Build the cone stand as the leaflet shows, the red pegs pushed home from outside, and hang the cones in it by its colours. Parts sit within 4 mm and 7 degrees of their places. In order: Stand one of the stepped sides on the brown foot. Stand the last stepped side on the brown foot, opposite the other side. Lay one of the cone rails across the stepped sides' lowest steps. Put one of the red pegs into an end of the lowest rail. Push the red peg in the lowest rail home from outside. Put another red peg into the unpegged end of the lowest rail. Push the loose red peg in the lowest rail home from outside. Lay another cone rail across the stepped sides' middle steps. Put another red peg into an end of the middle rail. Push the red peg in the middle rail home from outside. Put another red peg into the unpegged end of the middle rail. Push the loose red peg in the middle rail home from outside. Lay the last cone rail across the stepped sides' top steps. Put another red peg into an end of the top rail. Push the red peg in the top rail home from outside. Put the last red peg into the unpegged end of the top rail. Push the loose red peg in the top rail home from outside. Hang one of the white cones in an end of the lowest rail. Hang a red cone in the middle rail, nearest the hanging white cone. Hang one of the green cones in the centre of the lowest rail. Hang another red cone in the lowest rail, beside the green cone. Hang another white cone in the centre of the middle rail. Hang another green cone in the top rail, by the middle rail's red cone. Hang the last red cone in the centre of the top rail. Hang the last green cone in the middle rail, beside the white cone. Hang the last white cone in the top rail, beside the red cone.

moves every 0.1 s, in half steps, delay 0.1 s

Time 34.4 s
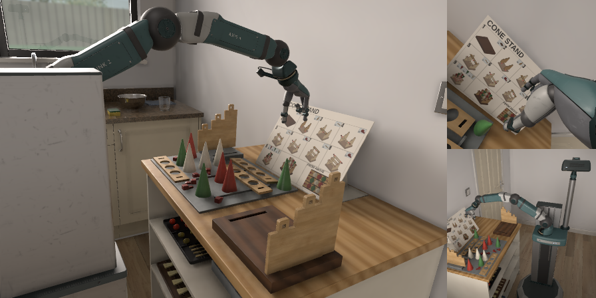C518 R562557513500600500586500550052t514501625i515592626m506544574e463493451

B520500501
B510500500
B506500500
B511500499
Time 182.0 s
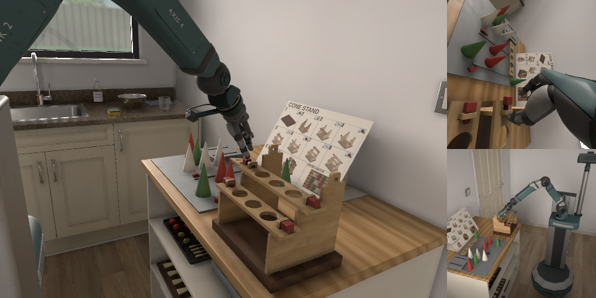C518 R520566448546589494515499599029t515517624i515578625m506544574e448469367

R492508492494456431500
R494508492500464432500
R496508493503474437500
R498506493503484453500
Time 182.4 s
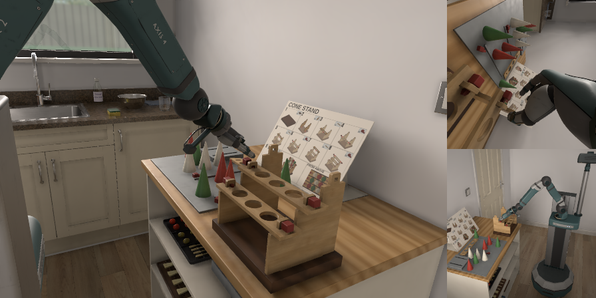C518 R520567448582556512483505598029t515517624i515578625m506544574e447468367

R499504496503490470500
R500502498502496484500
hold
hold
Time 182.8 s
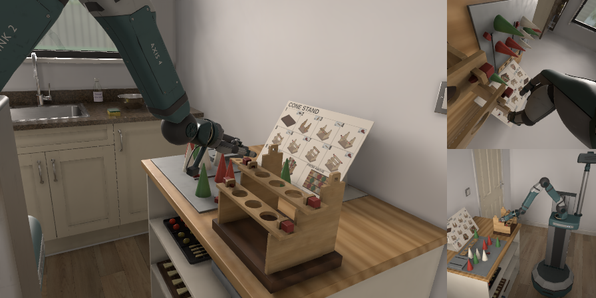C518 R520567447592534520476508597029t515517624i515578625m506544574e448470370

hold
R500508500501502502500
R501518502503502503500
R501524502
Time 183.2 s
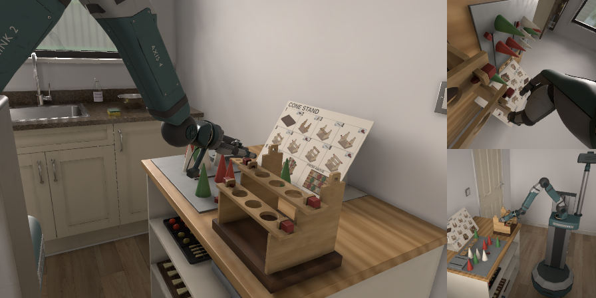C518 R520568447592535520476507597029t515517624i515578625m506544574e449471370

R500526502502500500500
R500524500502500500500
R500520500
R500512500
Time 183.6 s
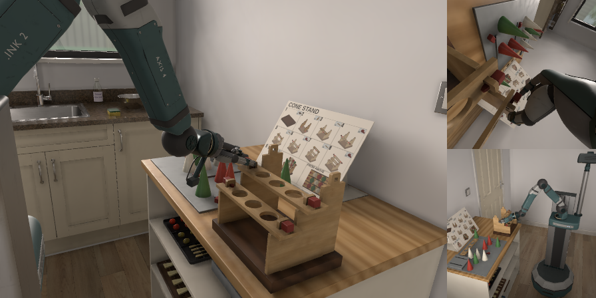C518 R520573447592535520476505597029t515517624i515578625m506544574e451474373

Rt500504500i500495500
R499500498t500508499i501494499m500500499
R501500496498500500500t500505500i500496500m501500500
R501500494t500504500i500497500
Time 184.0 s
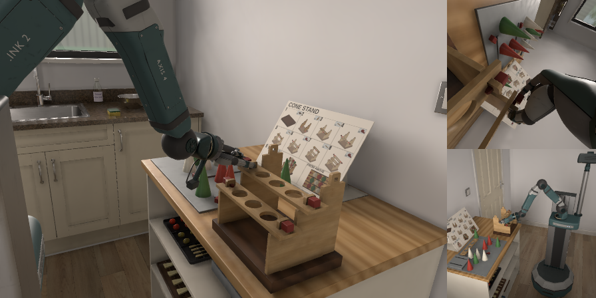C518 R520574447592535520477505597024t515520624i515574625m506544574e452475374

R501500494498500500500t501510498i501489498m500500497
R501500494498500500500t501519496i502480496
R501500496498500500500t502525493i504474493m500500497
R501500496498500500500t502524493m500500497
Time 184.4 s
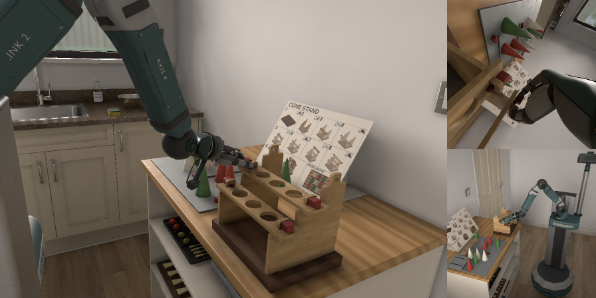C518 R520574446592535520477507597018t515524624i515571625m506544571e452474373

Rt502524492i503475492m500500497
Rt502518495i502481494m500500497
Rt502520494i502479493m500500497
Rt503522493i504477492m500500497
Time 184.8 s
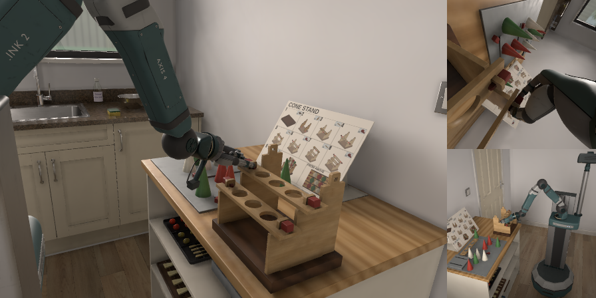C518 R520574446592535519477508597013t515527623i516568625m506544567e452474373

Rt503524492i504475492m500500497
Rt503525492m500500497
Rm500501498
hold
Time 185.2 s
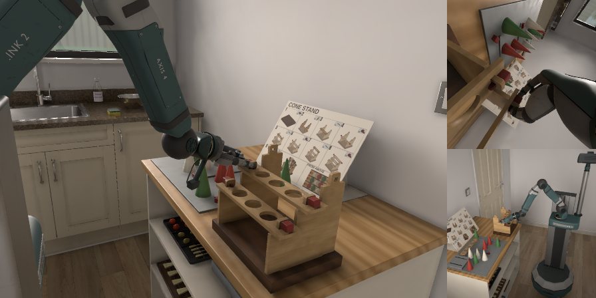C518 R520574446592535519477508597012t515528624i518566625m506544564e452474373

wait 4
Rt504523492i501477491
hold
hold
Ri504479493
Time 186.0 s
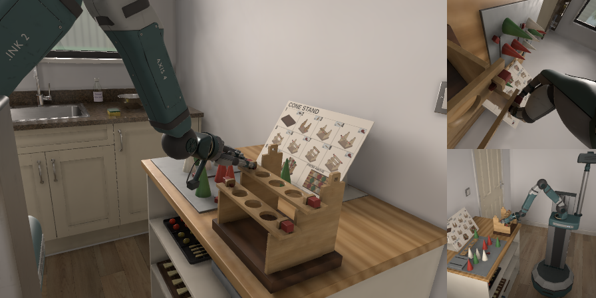C518 R520574446592535519477508597013t515528624i515566625m506545563e452474373

Rt505522493
Rt503517495i502484495
R500500498t501506499i500494499
Rt499499500i499501500
Rt500497500i500503500
Rt500497500i499503500
hold
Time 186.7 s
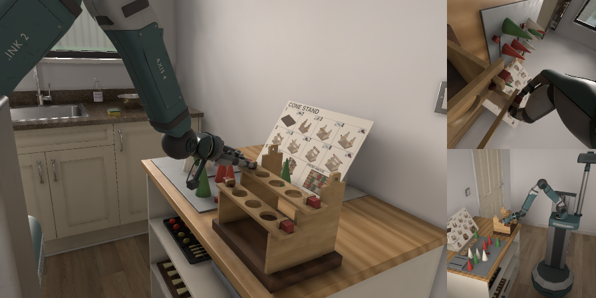C518 R520574446592535519477508597016t515525624i515569625m506545563e452474373

hold
Rt500498500m500499503
R500498500m500500506
R500486500i500501500m500500506
R500472500m500500503
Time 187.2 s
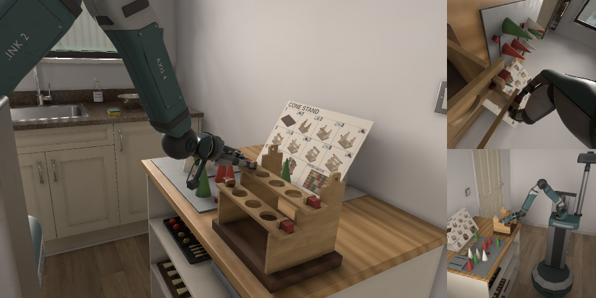C518 R520574446592535519477508597019t514523624i515570625m506544566e452474373

R500466498t501499500m500500502
R500466500i501501500m500500502
R500478500m500500502
Rm500500502
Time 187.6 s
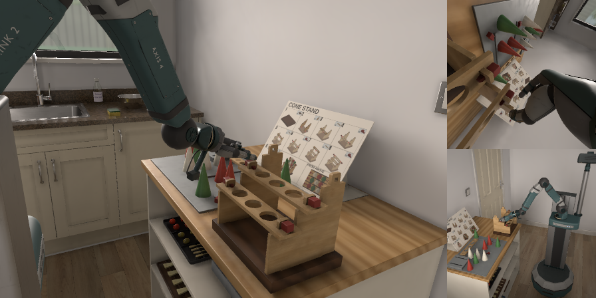C518 R520569446592534519477508597021t515522624i515571625m507544570e449471370

Rm500500504
hold
hold
Rt500496501i499505501
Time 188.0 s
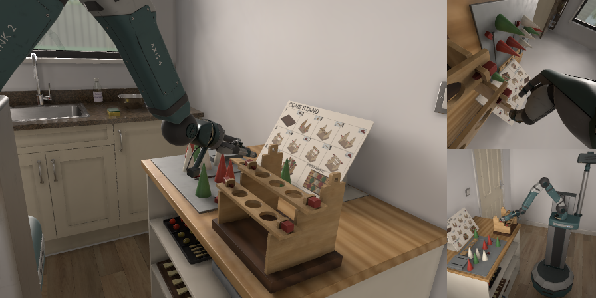C518 R520567446592535519477508597021t515522624i516572625m507544574e449470369

Rt500486502i499515502
Rt500476501i500522501
Rt500473498i500526497
Rt500480497
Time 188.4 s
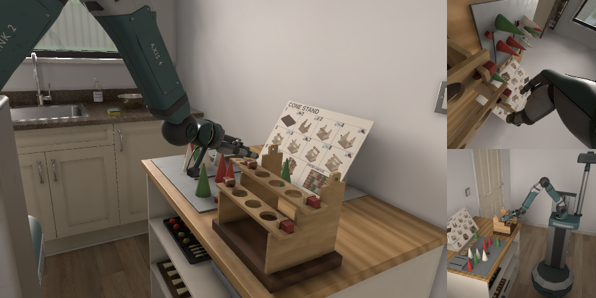C518 R520567446592535519477508597043t515508626i515588627m507544575e449470369

hold
Ri501503499
hold
hold
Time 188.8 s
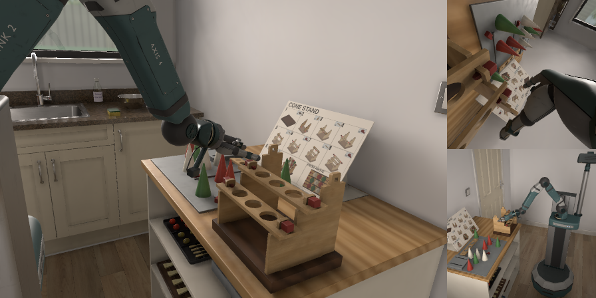C518 R520567446592535519477508597071t515488623i516605624m507544575e449470369

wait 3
B505500500
B512500500
B520500500
B528500500
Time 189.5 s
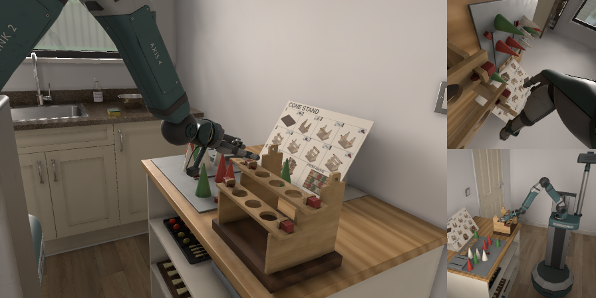C518 R520567446592535519477507597071t515488623i516605624m507544575e448470371

B536500500
B542500500
B548500499
B555500499
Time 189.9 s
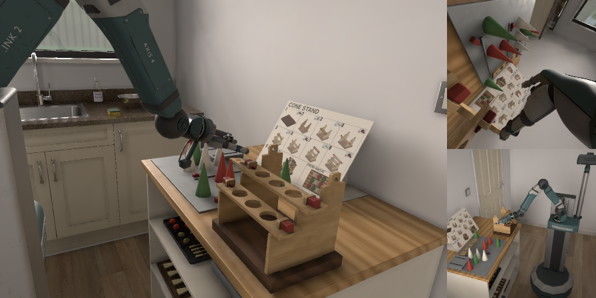C518 R513567460592535519477508597071t515488623i516605624m507544575e441470384

B560500499
B564500500
B568500500
B571500500
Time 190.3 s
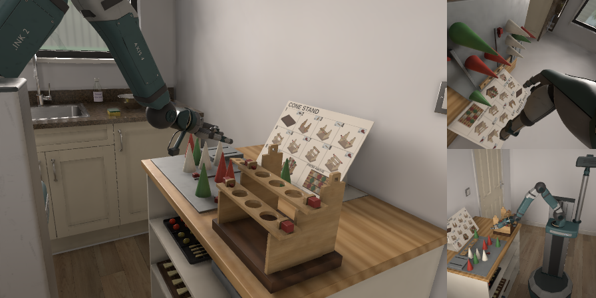C518 R502567482592535519477508597071t515488623i516605624m507544575e431470406

B573500500
B573500499
B574500499
B573500499
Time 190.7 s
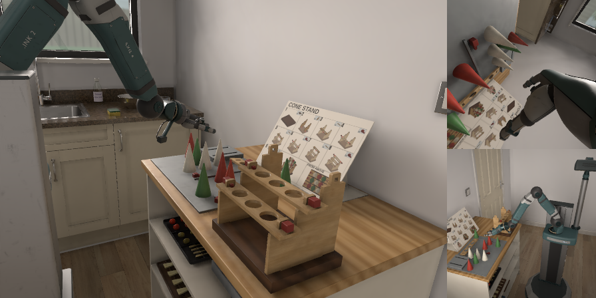C518 R489567510592535519477508597071t515488623i516605624m507544575e417470433

B571500500
B568500500
B565500500
B561500500
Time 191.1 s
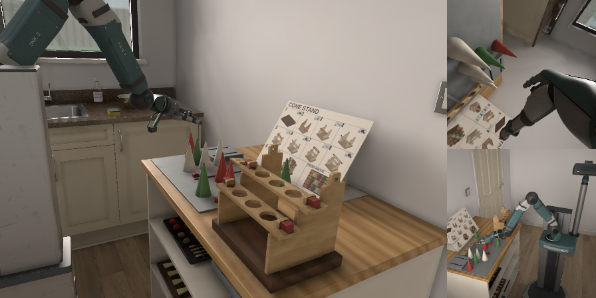C518 R476567537592535519477508597071t515488623i516605624m507544575e404470460

B555500499
B549500499
B543500500
B537500500
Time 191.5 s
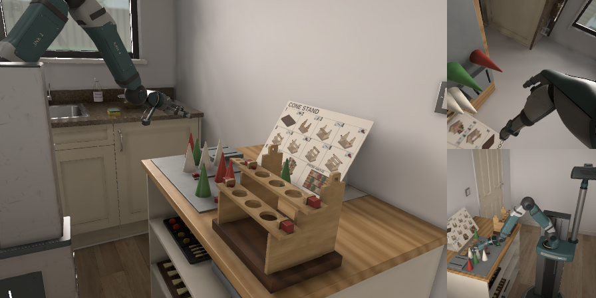C518 R466567558592535519477508597071t515488623i516605624m507544575e394470482

B529500500
B521500500
B513500500
B506500500
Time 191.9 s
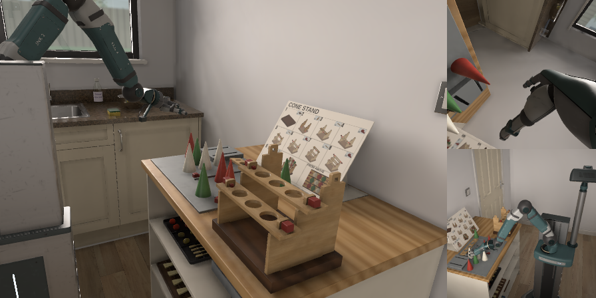C518 R460567570592535519477508597071t515488623i516605624m507544575e388470494

hold
hold
hold
hold
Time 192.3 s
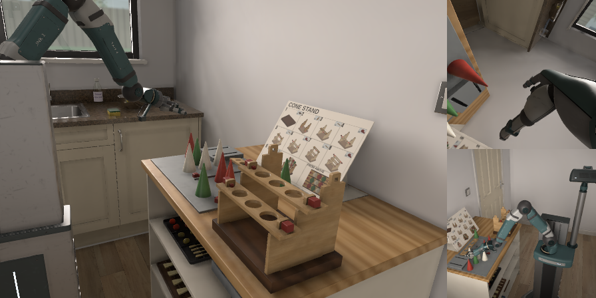C518 R460567571592535519477508597071t515488623i516605624m507544575e388470495

hold
hold
hold
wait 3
R512504495499504506500t500515501i499483500
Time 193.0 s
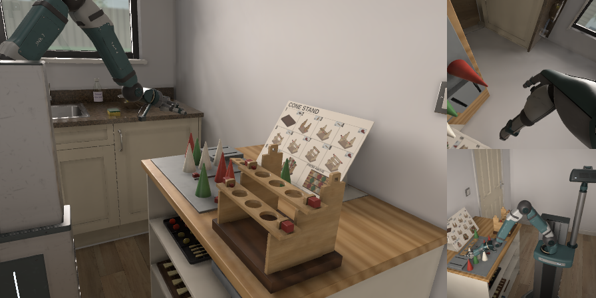C518 R460567571592535519477508597071t515488623i516605624m507544575e388470495

R528508486499510514500t500516501i499482497
R553516476498518526500t500513498i500484492
R576522467497526536500t500509492i501487484
R588528462497532545500t500511484i501489487
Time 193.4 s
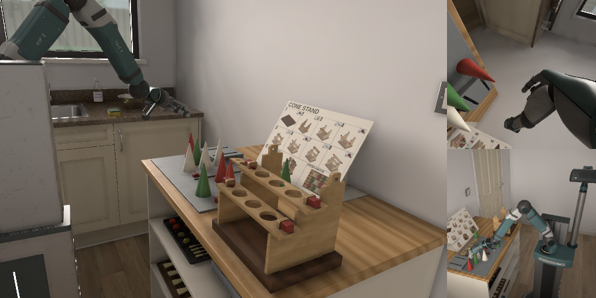C518 R468570567588547510486506599044t515505623i515584618m507544575e390470494

R592530459499538547500t500510485i501490492
R594534459503540546500t501511490i501491498
R595536457508544545500t501511496i501489500
R595544457510548544500t501510499i500495500
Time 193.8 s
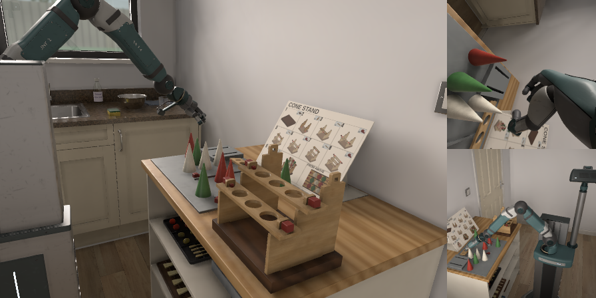C518 R486578558567574489511505599023t516519607i517570607m507544575e399475493

R595550457514550543500t501509499i500496500
R590556458517554539500t500501500
R588560458520556536500t500500499i501493498m500500498
R589564456525560533500t500501500i500499500m500499500
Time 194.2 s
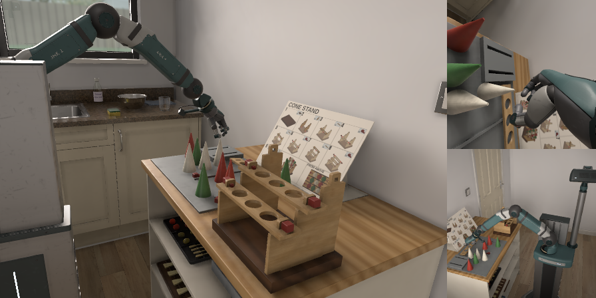C518 R505589549534591478547504588012t517527606i518564608m507544575e413488494

R587568455528564529500t501503500
R583566454531564526500t500503499i500498499m499500500
R576562459530562520500t501501500i500501500m500501500
R557546467524548512500
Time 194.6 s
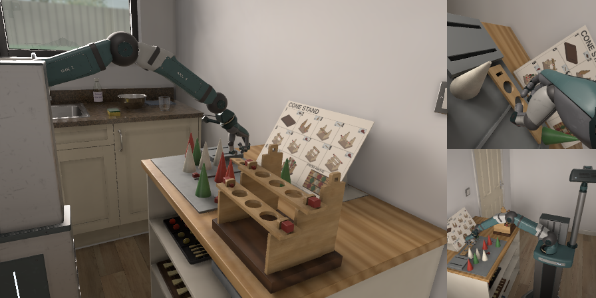C518 R521604540505599488581503559008t517530606i518562607m506543574e426506492

R538530478517530506500t500500501
R517512490508514502500
R505504495
R502500499500500498500
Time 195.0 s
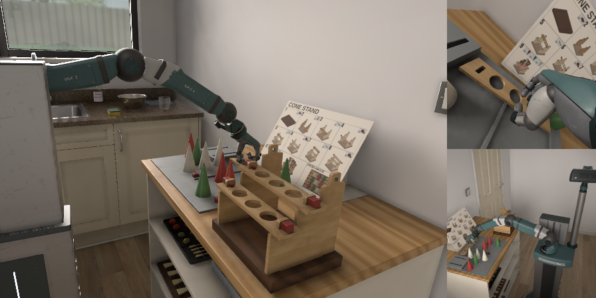C518 R528609537498600498591503542009t518530607i518564607m507544574e432517490

R500500500
hold
hold
R498508500
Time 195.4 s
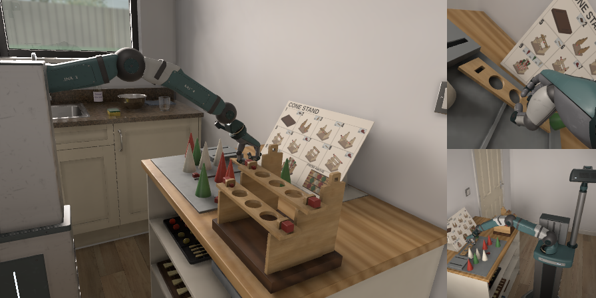C518 R528609537499600498591502542009t518530607i518564607m507544574e432517490

R498518500
R498530500
R498534500
R500530500
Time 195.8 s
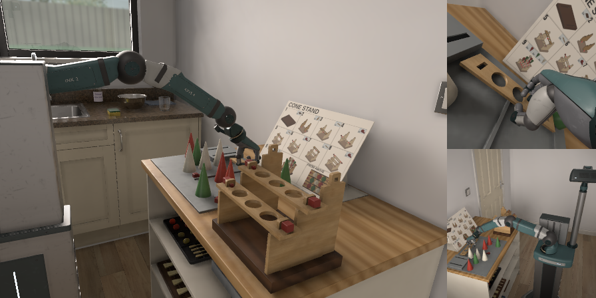C518 R528614537498600498591502542009t517530607i518564607m507544574e432519490

R500522500t500505500i500496501
R500512500
Ri500495500
Rt500502500i501494500
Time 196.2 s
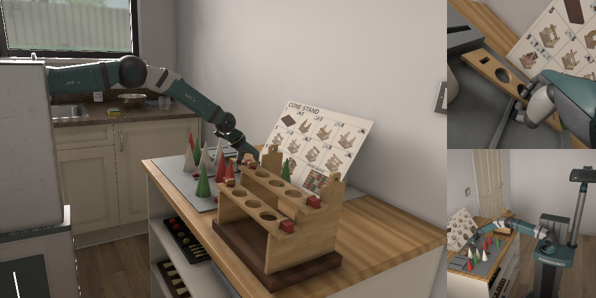C518 R528618537499600498591502542003t518534607i518561608m507544574e433523490

R498500500i501495500
Rt500502500i501495500
Rt500502500i500499500
Rt500500498i500497498
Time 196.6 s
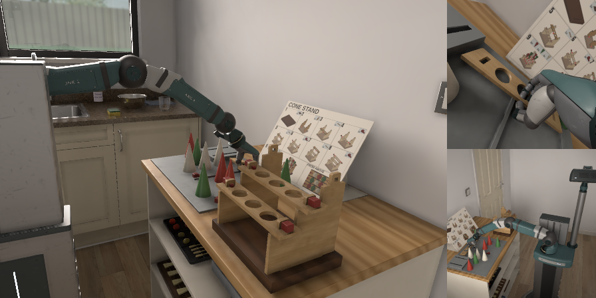C518 R528618537499600498591502542000t517536607i519555609m507544574e433523490

Rt501504497i501494496m500500497
Rt501508495i502490494
R500498500t501509495m500500497
R500486500t501510495i502491495m500500497
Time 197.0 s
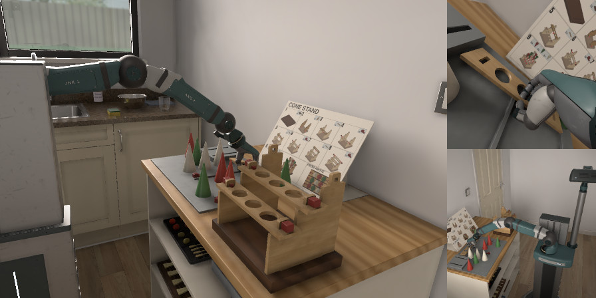C518 R527618537499600498591502542000t518536605i519553607m507544572e433523490

R500468500i502491495m500500497
R493438496500500498500m500500497
R483412492502502499500m500500497
R467394482503502497500
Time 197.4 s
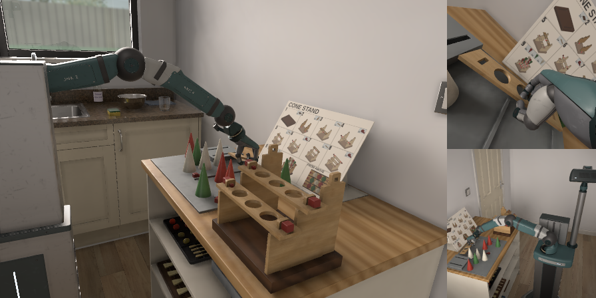C518 R527609536500600499591501542000t517537605i519553607m507544568e431517490

R455390475503502495500m500500497
R444390468503500495500
R438394466503502495500m500500497
R435396464504502493500
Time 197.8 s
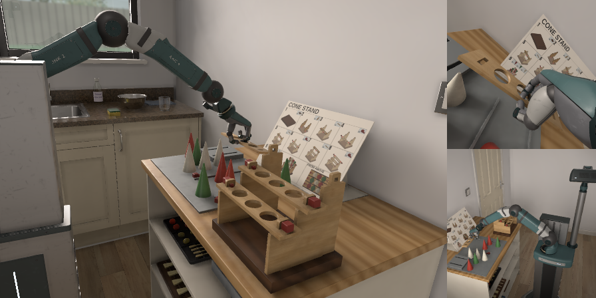C518 R517586531504600501591496541000t517537605i519553607m507544565e422493485

R433398463504502493500
R436404466501502494500
R442414467501500494500
R457436475501500496500
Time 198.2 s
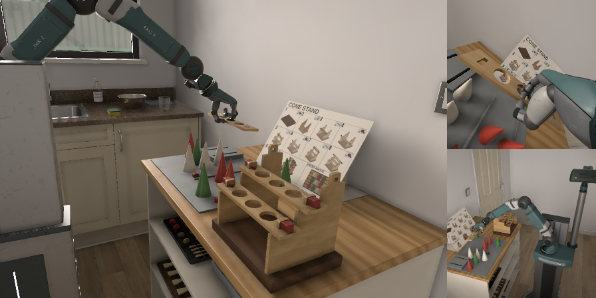C518 R504565524510599504591489539000t517537605i519553607m507544563e406473477

R473458485
R489480493
R498494500500500500500
R500500500
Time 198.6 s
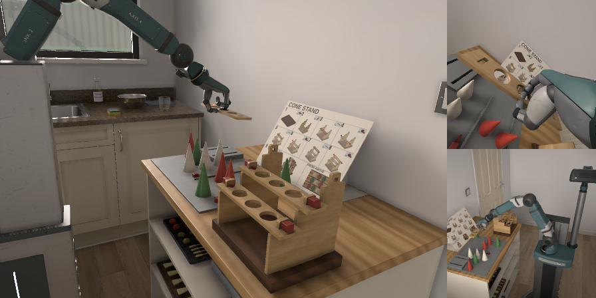C518 R499558521511599505591488539000t517537605i519553607m507544563e397466473

hold
hold
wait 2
R500498502
hold
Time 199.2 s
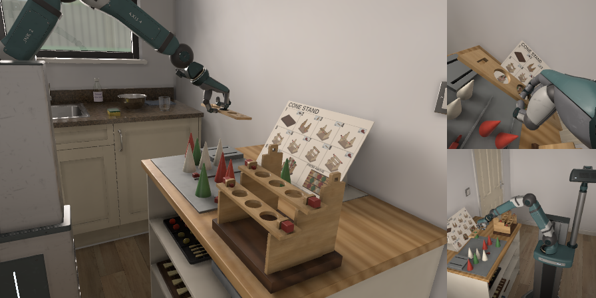C518 R499558521511599505591488539000t517537605i519553607m507544563e397466473

hold
R500500500
hold
B498500500
B492500500
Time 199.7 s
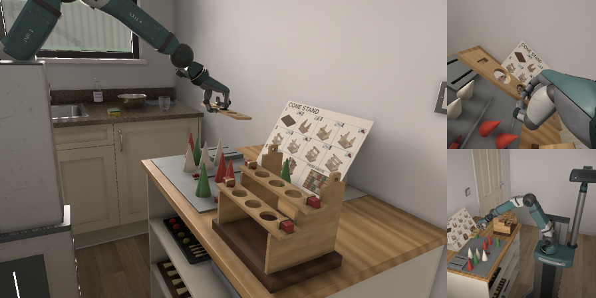C518 R499558521511599505591488539000t517537605i519553607m507544563e397466473

B483500500
B473500501
B463500501
B455500501
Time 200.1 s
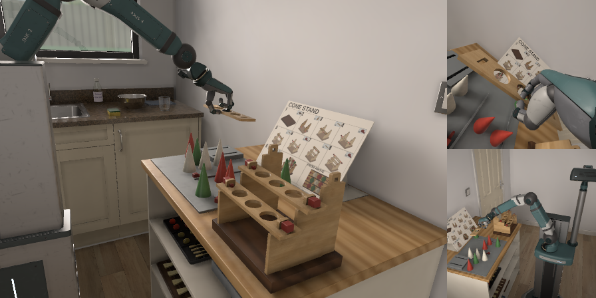C518 R502558514511599505591488539000t517537605i519553607m507544563e400466468

B448500501
B442500502
Rt502509497i502490494m500501500 B436500502
B433500502
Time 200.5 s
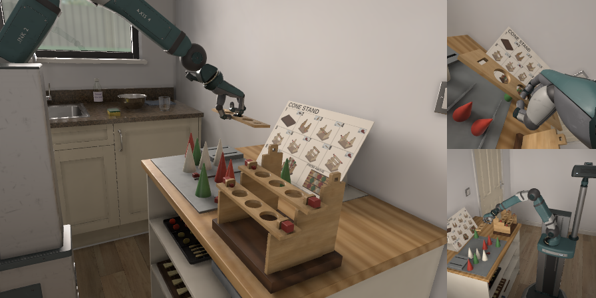C518 R512558494511599505591488539000t517537605i519553607m507544563e409466448

B430500502
B429500502
B429500502
B431500502
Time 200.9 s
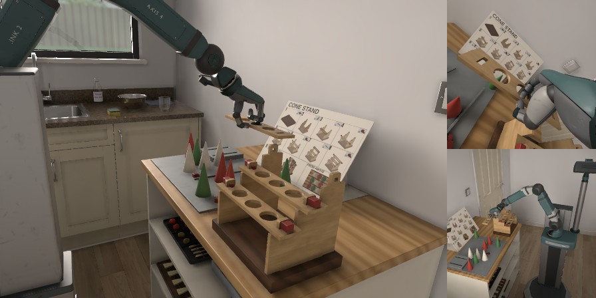C518 R524558467511599505591488540000t518537606i519553608m507545563e422466422

B433500502
B437500502
B442500502
B449500502
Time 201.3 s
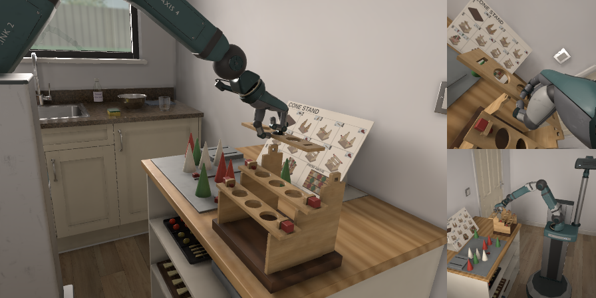C518 R537558443511599505591488540000t518537606i519553608m507545563e434466397

B456500501
B464500501
B473500501
B482500500
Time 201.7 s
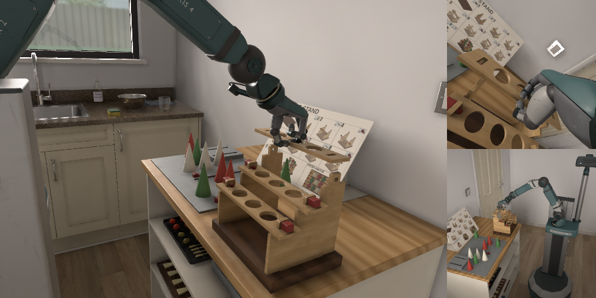C518 R544558428511599505591488541000t518537606i519553608m507545563e443466380

B492500500
hold
hold
hold
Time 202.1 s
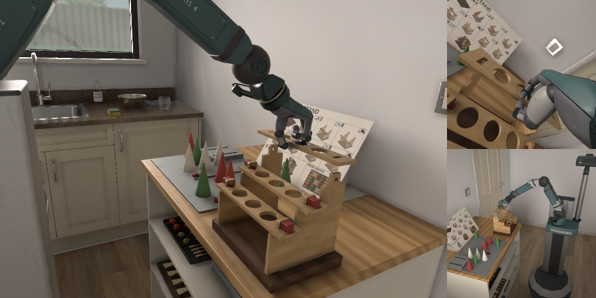C518 R545558426511599505590488541000t518537606i519553608m507545563e445466376

hold
hold
hold
R502506500503502495500
